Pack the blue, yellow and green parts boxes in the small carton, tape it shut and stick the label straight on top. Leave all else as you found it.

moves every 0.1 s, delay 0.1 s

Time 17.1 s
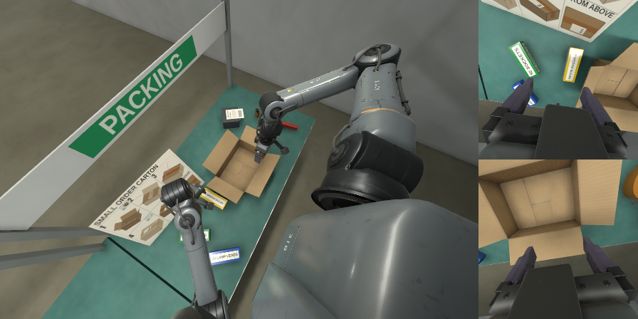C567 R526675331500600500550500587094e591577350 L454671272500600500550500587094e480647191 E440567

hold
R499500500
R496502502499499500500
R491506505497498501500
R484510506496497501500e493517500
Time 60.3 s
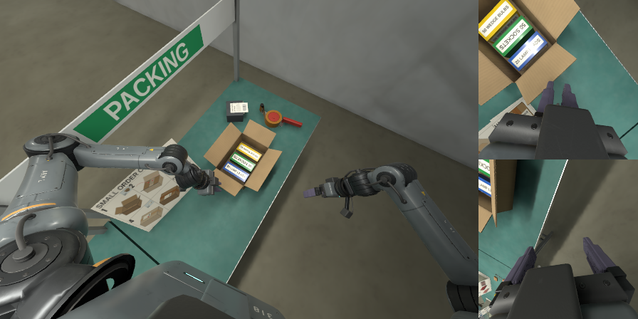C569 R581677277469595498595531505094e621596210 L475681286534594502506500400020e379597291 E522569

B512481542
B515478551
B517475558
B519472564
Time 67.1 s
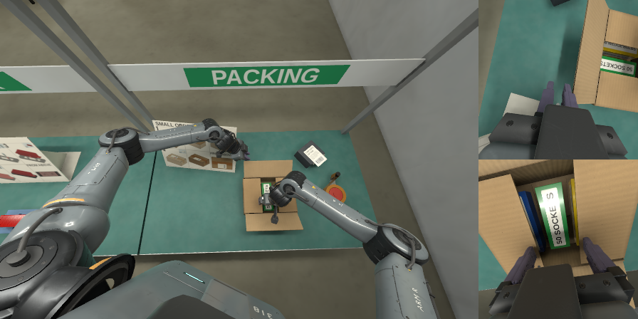C569 R538707273500600500600500503094e596614234 L511697329550587502504500400020e411609302 E522569

L503486474498500500500
L503484466497500500500
L503487463496500500500
L503492460496500500500
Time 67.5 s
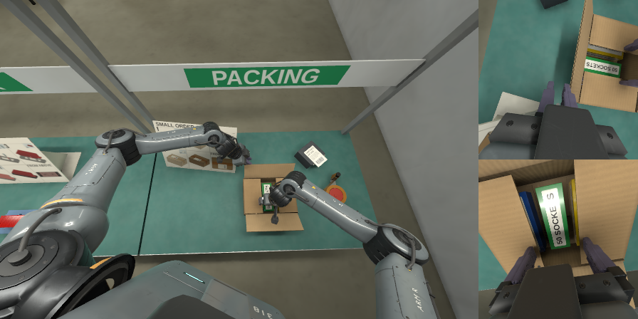C569 R538707273500600500600500503094e596614234 L512690319549587500504497400019e409609301 E522569

L503497460496500499500
L502504462496500499500
L502510463495500499500e499508495
L502517466495500500500
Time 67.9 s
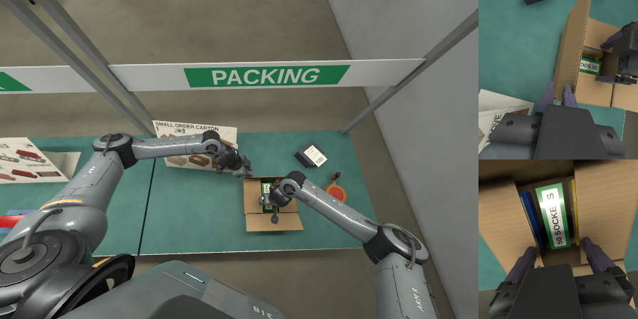C569 R538707273500600500600500503094e596614234 L513689304550587495504491400019e406611299 E522569

L502520470496501500500
L501521476496501499500
R501498499500500500476 L501521480496500499500
R501486499e506486507 L501520485497500500500
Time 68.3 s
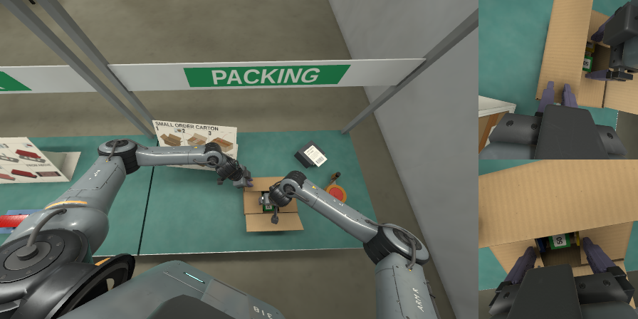C569 R538706273500600500600500504094e596614234 L513697294550586490504486401019e407615296 E522569

R502471497501500500500e512472512 L501517487497501500500
R505459491504500500500e520460510 L500511492
R507456481505500500500e525455505
R511462468505500500500e527462493
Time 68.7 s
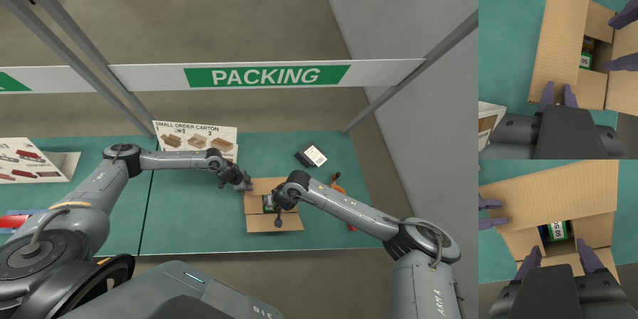C569 R538695271500600503600500504071e601603237 L514702290551585488504484401020e408618294 E522569

R514471458506500500500e528477478 L499503496
R516482452506500500500e529490466
R517492450506500501500e528497456
R517504450506500501500e527507443
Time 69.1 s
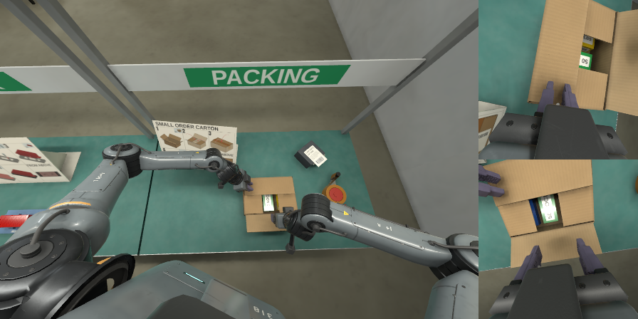C569 R545681252500599514600500504070e613592229 L514703290551585488504484401020e408618294 E522569

R515513453507500500500e524512431
R510520465507500500500e518508433
R507521479506500500500
R505514491
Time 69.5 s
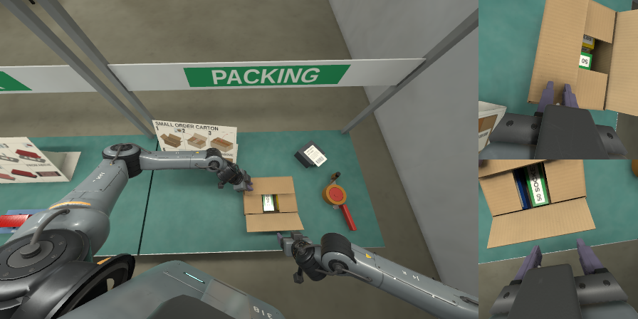C569 R551687235499597524600500503070e623595202 L514702290551585488504484401020e408618294 E522569

hold
hold
hold
R501514502
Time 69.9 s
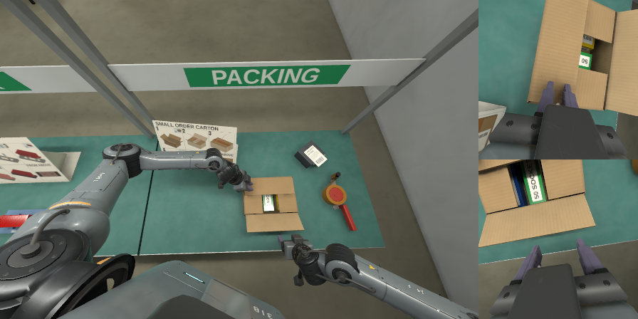C569 R552690233499597526600500504070e625595194 L514702290551585488504484401020e408618294 E522569

R501526507500499500500
R500521513
R500507521
R500492525
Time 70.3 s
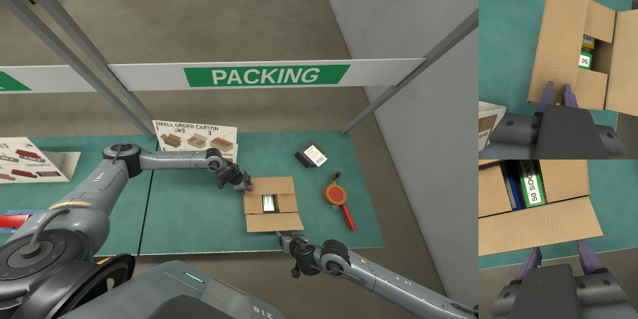C569 R552697238499597526600500505070e623598196 L514702290551585488504484401020e408618294 E522569

R498481531
R498481534e494495532
R499485535e493494533
R499494537e491498529
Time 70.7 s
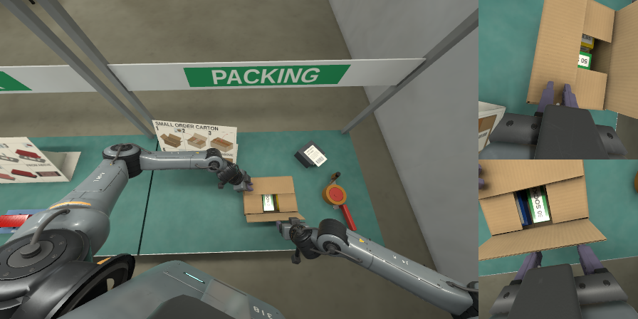C569 R551691251498597526600500505070e621597206 L514703290551585488504484401020e408618294 E522569

R499502537e490501526
R498511535
R499518531
R499523523
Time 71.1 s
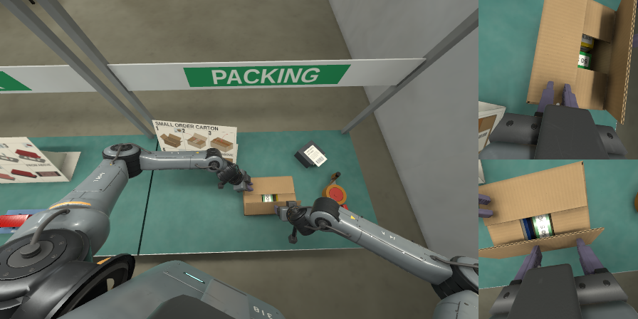C569 R551693266499597526600500505070e617597218 L514702290551585488504484401020e408618294 E522569

R499525517 L499502497499500501540
R500524511 L499500497499500501540
R500520507 L499498497499500500540
R500511503 L499499493501500500540
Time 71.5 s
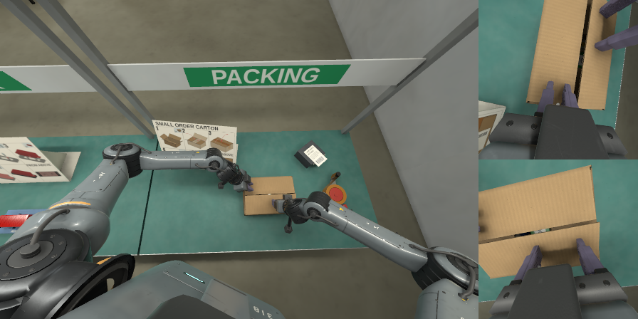C569 R550703273499597526600500505070e613603221 L514702290550586488504484401021e408618294 E522569

L499500492503499500540
R500502501 L499500490505499501540
L499501489505499501532
L499502485504500501500
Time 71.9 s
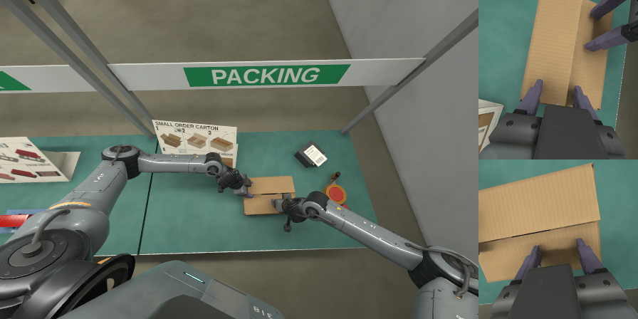C569 R550704273499597525600500504070e612604222 L514701286550586492505488401060e407619293 E522569

L499502487505500500500
L499505491506500500500
L498508492506500501500
L498509494
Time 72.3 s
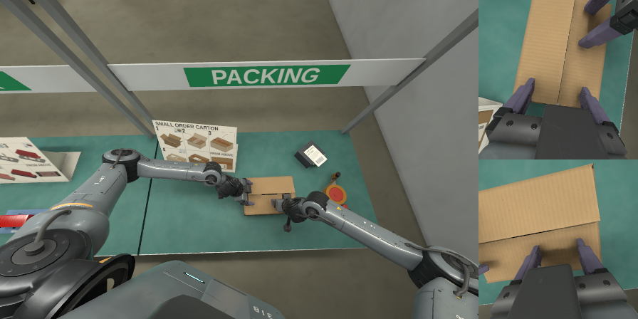C569 R550704273499597525600500504070e612604222 L514702282550587501505499400089e406621291 E522569

L499509496
L499507498499500500500
hold
hold
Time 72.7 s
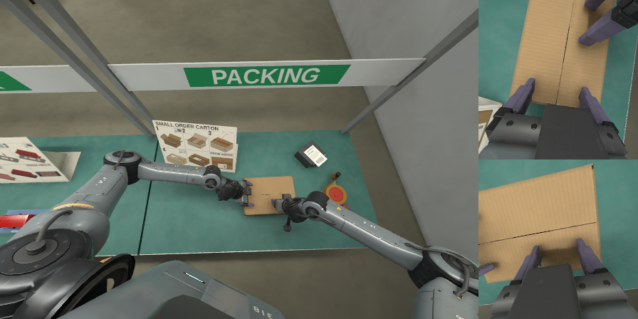C569 R550705273499597526600500504070e612604222 L514704281550587503505501400089e406622290 E522569

R500487499500498499500e503491503
R501474499500494498500e506483505
R506473499499483496500
R510480497498472493500
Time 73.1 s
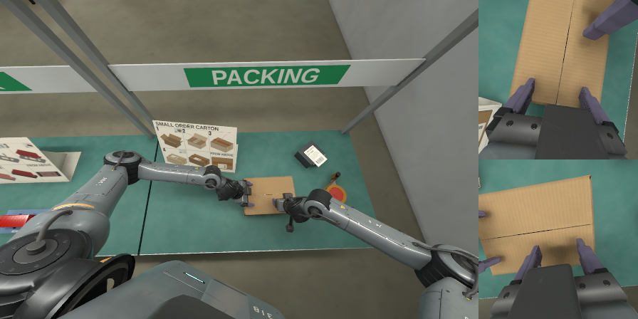C569 R550699274499597526600499509070e613600223 L514704281550587503505500400089e406622289 E522569

R515485497497468492500
R520489497497468492500
R525491496498467493500
R530493496497467493500e512479490
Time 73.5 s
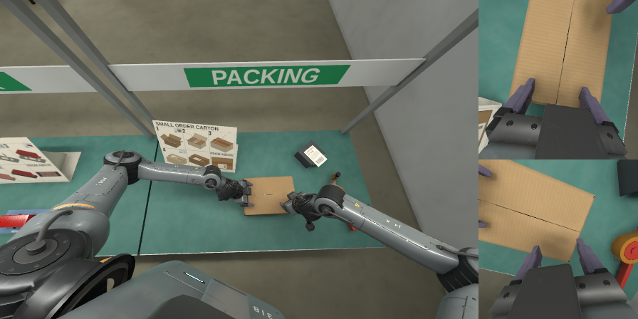C569 R558691273499598522581488557070e617592223 L514704281550587503505500400089e406622290 E522569

R535495496497467493500e512479488
R538497497498467494500e511482484
R541499495498467494500
R544500496498467494500
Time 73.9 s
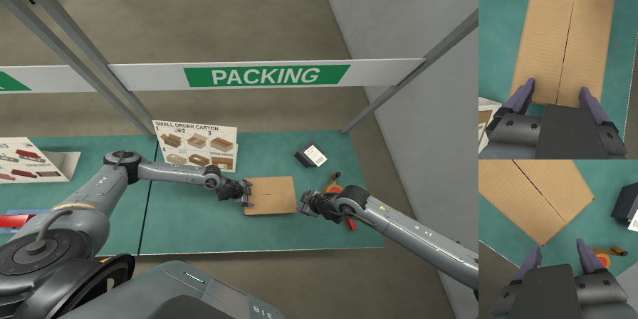C569 R572689271499598518547485587070e622583216 L514704281550587503505500400089e406622290 E522569

R545502496497467494500
R546504495497466495500
R547505495498466495500
R548506495498467495500e504490491
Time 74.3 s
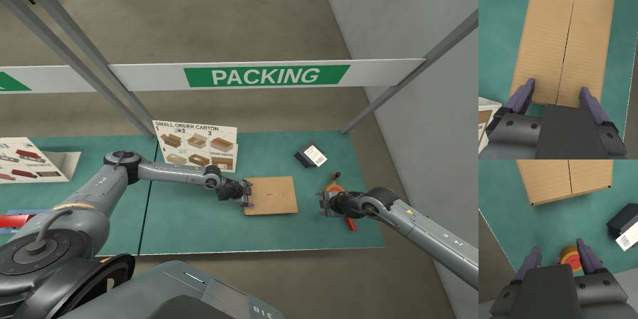C569 R594690269499599513490487599070e626578209 L514704281550587503505500400089e406622290 E522569

R547507495497466496500e502491497
R545508496498466496500
R543509495498467496500e500504498
R541510495498467497500
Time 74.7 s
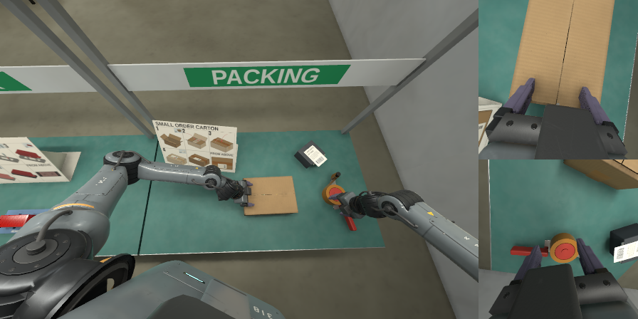C569 R613693268499600510447491585070e627575206 L514704281550587503505500400089e406622290 E522569

R538512496497466497500e498506505
R535512497497466497500e497508508
R531512496498466498500e497507510
R527513496498466498500e496508511
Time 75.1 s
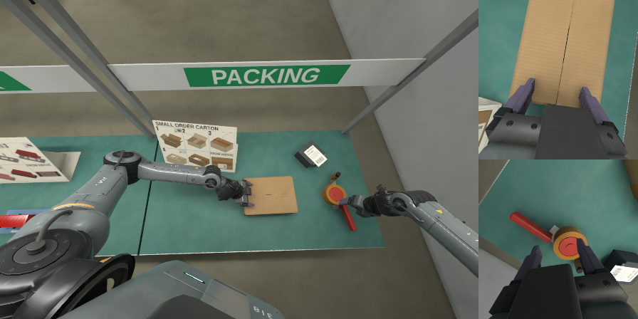C569 R630698267499600505412497548070e626578208 L514704281550587503505500400089e406622290 E522569

R520514497498466498500e495510513
R515514497497467499500e493509512
R511511498498473499500e495510509
R506508499499480499500
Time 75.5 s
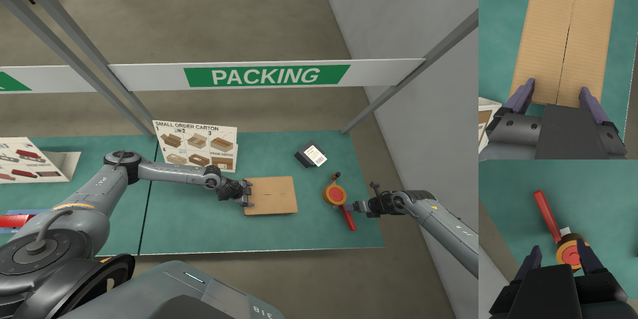C569 R640705266499600501400499493070e624582213 L514704281550587503505500400089e406622290 E522569

R503504498499489499500
hold
R500500500500500500500
hold
R500502499
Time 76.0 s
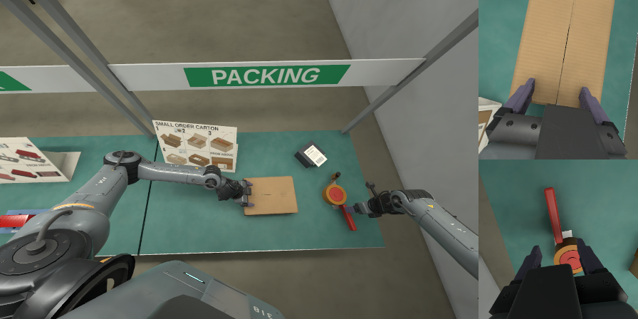C569 R641706265500600500402500479070e623583215 L514704281550587503505500400089e406622290 E522569

R501512499
R501523498
R500531497
R501533498
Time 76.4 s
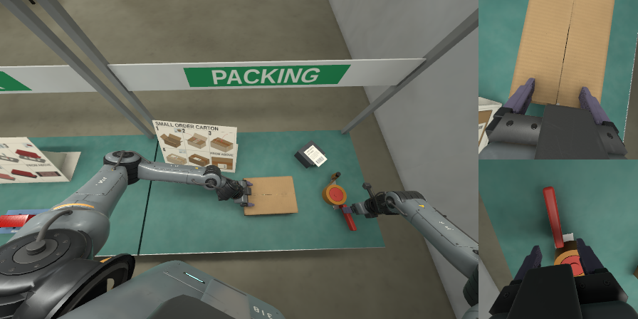C569 R641713265500600500402500479070e621587217 L514704281550587503505500400089e406622290 E522569

R501531499
R500526499
R500521499
R501517499500500500460
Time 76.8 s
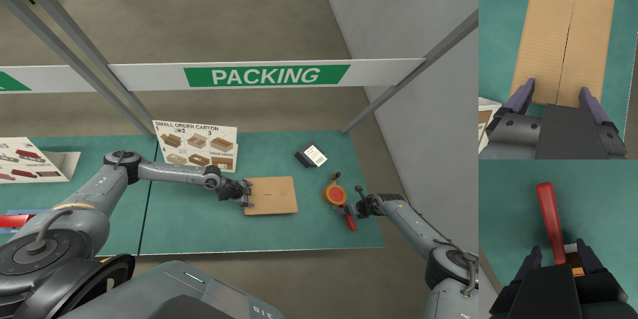C569 R641726265500600500402500479070e614598222 L514704281550587503505500400089e406622290 E522569

R501511499500500500460
R500505499500500499460
hold
R500500499500500500460
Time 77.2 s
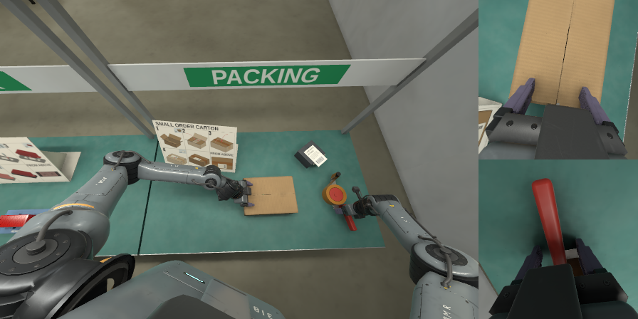C569 R641730265500600500402500479068e611604224 L514704281550587503505500400089e406622290 E522569

R501500499500500500460
R501500499500500500461
hold
hold
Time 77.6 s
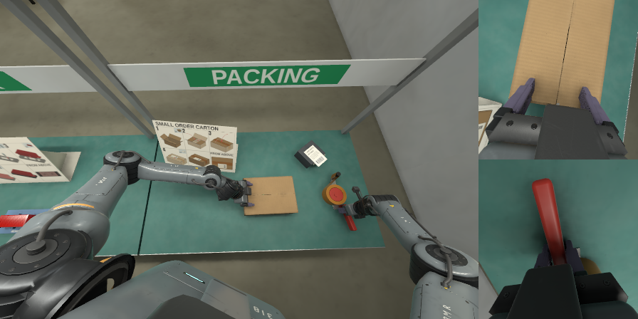C569 R641730265500600500402500479030e611604224 L514704281550587503505500400089e406622290 E522569

hold
hold
hold
R500485499
R500469500501502500500
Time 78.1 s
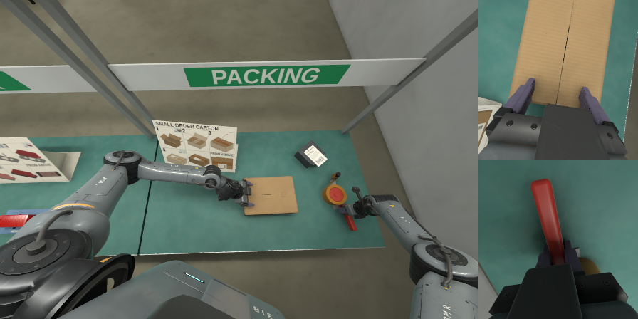C569 R641729265500600499402500479026e611604224 L514704281550586503505500400089e406622290 E522569

R502460503505511501500
R500458503509520503500
R499461504511526504500
R498466505512528505500
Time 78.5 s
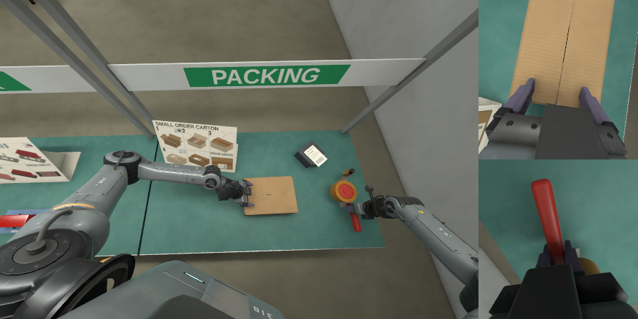C569 R641713265500600508400500501026e621590213 L514704281550587503505500400089e406622290 E522569

R497470506512529506500
R497471506512529507500
R497473506512529508500
R496475506512528509500
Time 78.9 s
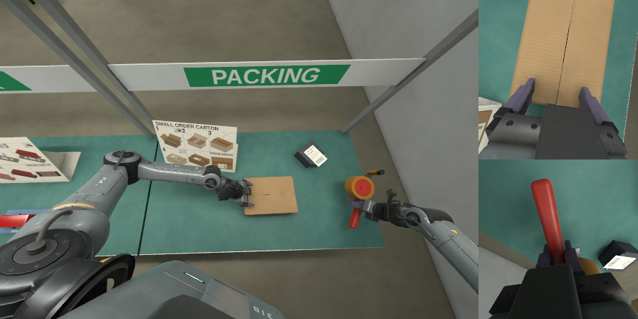C569 R640699268498597525411487544026e627584197 L514704281550587503505500400089e406622290 E522569

R496476508512528510500
R495477508512527512500
R495478508512526513500
R495479508512526514500
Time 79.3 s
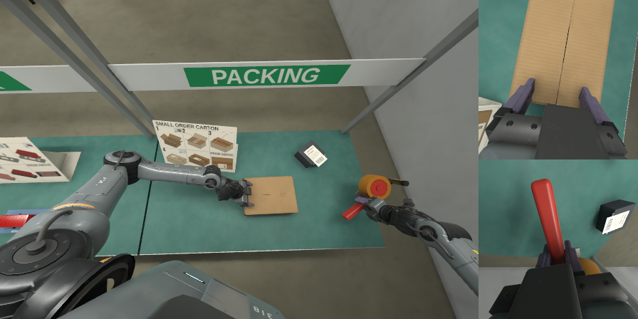C569 R638689272497591542441464572026e629581184 L514704281550587503505500400089e406622290 E522569

R494481509511526515500
R493483509511525516500
R493484509512524516500
R494485508511524517500
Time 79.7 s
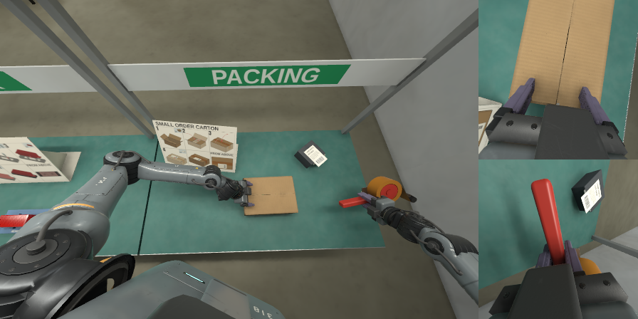C569 R635681276496581558484442580026e629580176 L514704281550587503505500400089e406622290 E522569

R493486509511523519500
R492488509511521520500
R492490508511520521500e499501496
R492491508511520521500e500500500
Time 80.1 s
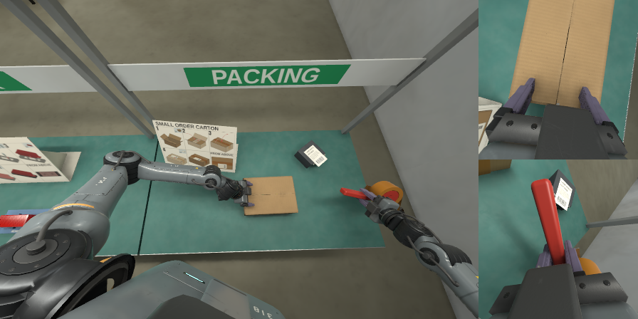C569 R631676280495570572531433567026e628580172 L514704281550587503505500400089e406622290 E522569

R492493508511519522500e499505499
R492495508511518523500e499508502
R492498507510517524500e499509504
R492497508510516524500e498513504
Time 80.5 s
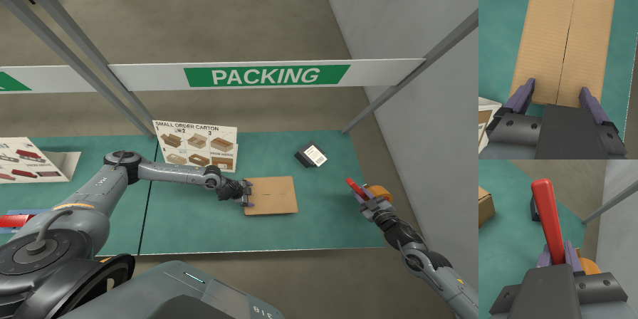C569 R628674283495557582567441545026e628581172 L514704281550587503505500400089e406622290 E522569

R492500507510515525500
R492502506510514526500
R491504506510512527500
R491505505510511527500
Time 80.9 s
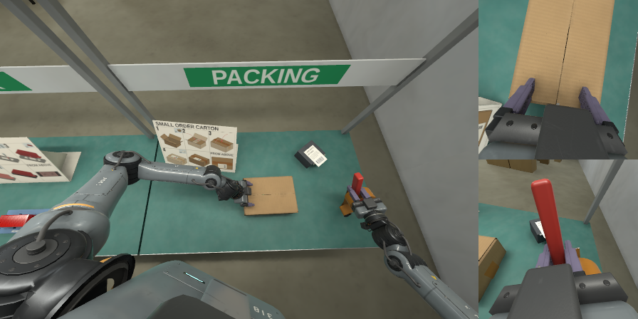C569 R623674287495539592595474517026e626588174 L514704281550587503505500400089e406622290 E522569

R491508504510510528500
R492509504510509528500
R492511504510507528500
R492513503510506529500e485533512
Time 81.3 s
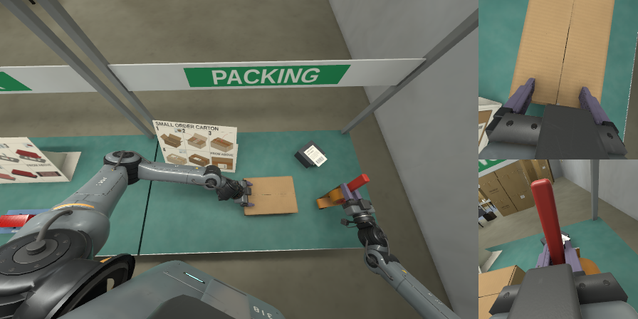C569 R619678290495522597599517502026e623600178 L514704281550587503505500400089e406622290 E522569

R492516502510505530500
R492516501509503529500
R493515500508502524500
R496511500506502517500
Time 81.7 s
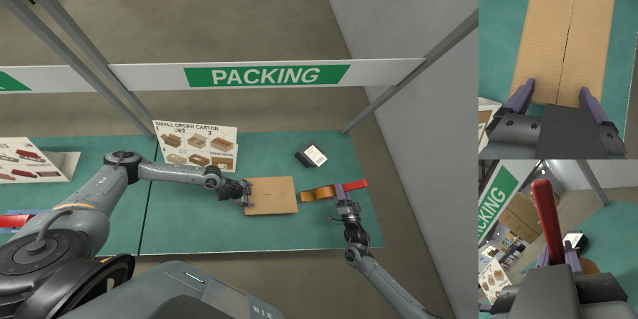C569 R616685291494505600582558502026e614615182 L514704281550587503505500400089e406622290 E522569

R498506500503501510500
hold
hold
hold
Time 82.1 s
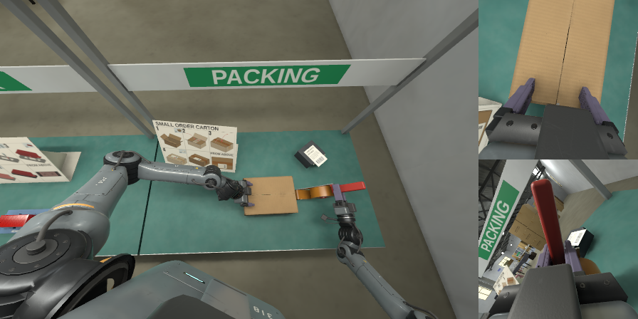C569 R615687291495500600574567504026e608623184 L514704281550586503505500400089e406622290 E522569

hold
hold
R501499499
R501499498
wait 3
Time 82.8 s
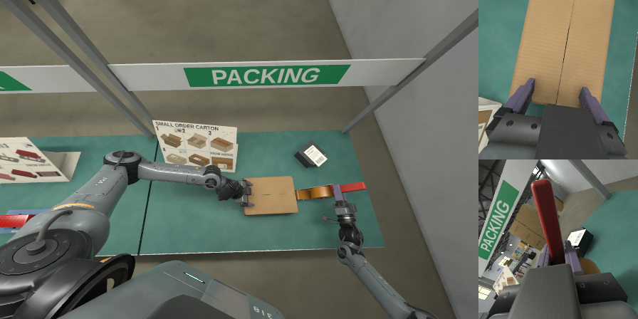C569 R615687290495500600574567504026e609622183 L514704281550587503505500400089e406622290 E522569

R494499500
R489499501
R487498501
R487495501500499500500
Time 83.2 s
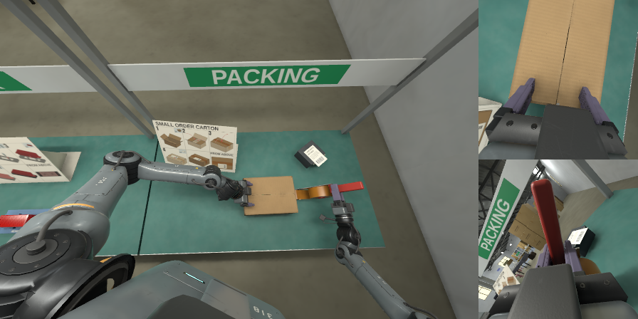C569 R612687291495500600574567503026e609622183 L514704281550587503505500400089e406622290 E522569

R488486500500499498500
R487478499500499498500
R488474499500499498500e515480495
R489473500501499497500
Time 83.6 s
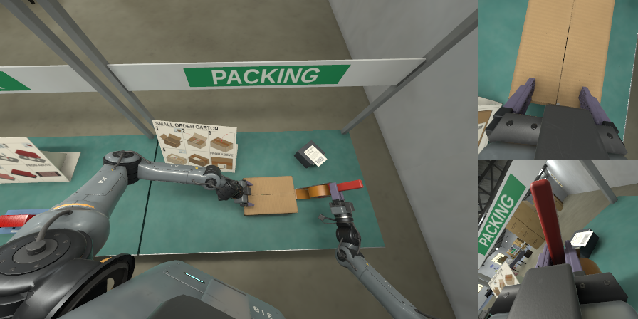C569 R608680291495501600580560503026e612618181 L514704281550587503506500400089e406622290 E522569

R489473500501499497500
R489474499501499495500
R484473499501499491500
R477474499501499487500
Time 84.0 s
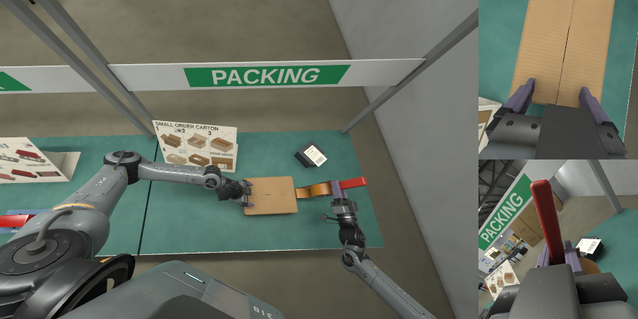C569 R604669291495500600587550504026e618610178 L514704281550587503505500400089e406622290 E522569

R468478498501500484500
R462481498501500481500
R454484497501499481500e499503504
R448488497501499483500e496509508
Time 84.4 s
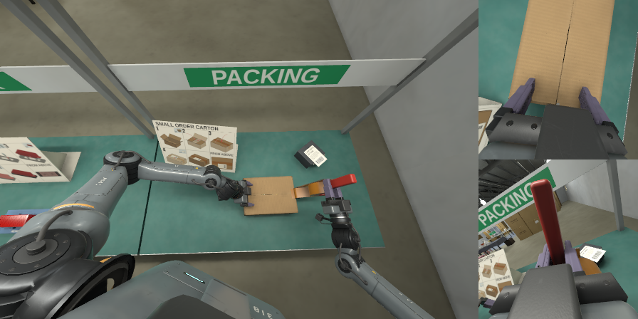C569 R590659290496501600597522504026e620606176 L514704281550587503505500400088e406622290 E522569

R443493497501499485500
R440497496501498486500
R442500495500498489500
R445502495500499493500 L497502498
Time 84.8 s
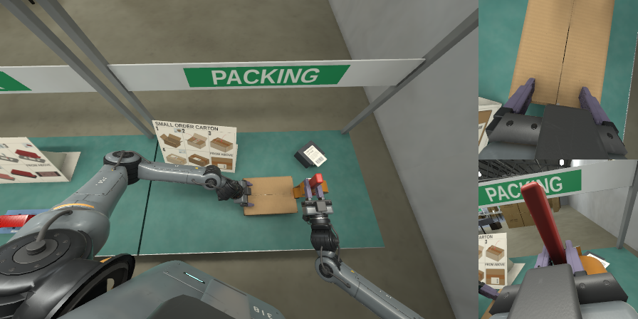C569 R567655289495500600600492505029e617611180 L514704281550587503505500400088e406622290 E522569

R451504496500499497500e481526513 L489494498
R459503497500500498500e482522512 L479484498
R461503497500500498500e480522510 L468479499
R460503498500500497500e478523509 L457482498
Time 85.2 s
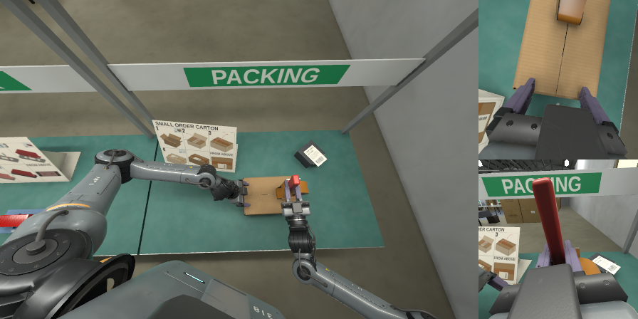C569 R547655288495500600599484505026e609622185 L508699280550587503505500400088e401620290 E522569

R457504497500499494500e475525510 L452486498
R453504497500499491500e470526511 L451488499
R447506496500500488500e461529511 L451491501
R441508496500500485500e451532503 L451493504
